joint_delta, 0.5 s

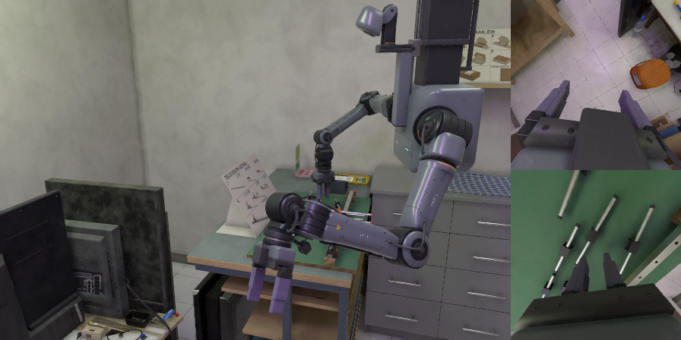R joints 80 87 -112 111 -60 -11 -6, 308 -482 86, 0 0 -100, -89 -46 0, 29. L joints 21 29 17 90 9 -98 -2, 524 622 243, 21 42 -88, 53 -81 -26, 94. Torso joints 534. Base. Camera 473 1399 769, 8 -96 -28, -100 -8 -2

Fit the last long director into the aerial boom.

R469434537209512635678500
